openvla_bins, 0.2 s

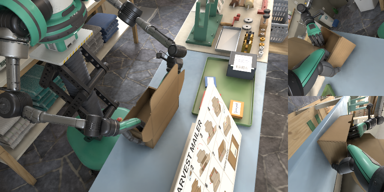R 0 172 883, 64 72 27, 52 -67 53, 6, tips 15 36 124, 20 57 125, 5 57 126, -13 57 121, -27 57 109. L 112 24 1003, 31 77 57, 70 -58 41, 5, tips 16 -38 125, 22 -60 126, 4 -56 125, -12 -53 121, -27 -55 109. Base. Camera 784, -9 -68 -73

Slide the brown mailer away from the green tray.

127 126 126 128 128 128 20 128 125 129 128 130 128 128 130 128 128 130 128 128 129 128 128 127 127 128 128 128 19 128 130 129 129 126 128 128 127 128 128 126 128 128 126 128 128 128 128
